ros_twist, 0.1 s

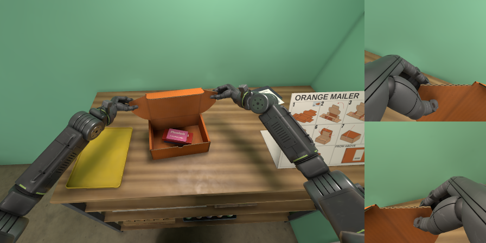R 647 -157 185, 21 86 -47, 97 -24 0, 4, tips 13 30 105, 18 48 106, 4 47 106, -10 51 102, -23 53 92. L 610 159 183, 40 -79 -47, -89 -45 0, 14, tips 13 -25 104, 17 -51 105, 3 -51 105, -11 -49 102, -23 -51 92. Base. Head -3 49. Camera 132 -4 631, 65 -3 -76, -5 -100 0

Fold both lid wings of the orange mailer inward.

right_twist: {linear: {x: 0.000, y: 0.000, z: 0.000}, angular: {x: 0.00, y: 0.00, z: 0.00}}
right_gripper: {position: 0.000}
right_thumb: {thumb_x: 0.000, thumb_y: 0.000, thumb_z: 0.000}
right_index: {index_x: 0.000, index_y: 0.000, index_z: 0.000}
right_middle: {middle_x: 0.000, middle_y: 0.010, middle_z: -0.003}
right_ring: {ring_x: 0.000, ring_y: 0.009, ring_z: 0.001}
right_little: {little_x: 0.000, little_y: -0.033, little_z: 0.000}
left_twist: {linear: {x: 0.000, y: 0.000, z: 0.000}, angular: {x: 0.00, y: 0.00, z: 0.00}}
left_gripper: {position: 0.008}
left_thumb: {thumb_x: 0.000, thumb_y: 0.000, thumb_z: 0.000}
left_index: {index_x: 0.000, index_y: 0.017, index_z: 0.000}
left_middle: {middle_x: 0.000, middle_y: 0.012, middle_z: 0.000}
left_ring: {ring_x: 0.000, ring_y: -0.012, ring_z: 0.001}
left_little: {little_x: 0.000, little_y: 0.013, little_z: 0.000}
cmd_vel: {linear: {x: 0.000, y: 0.000}, angular: {z: 0.00}}
head: {pan: 0.00, tilt: 0.00}
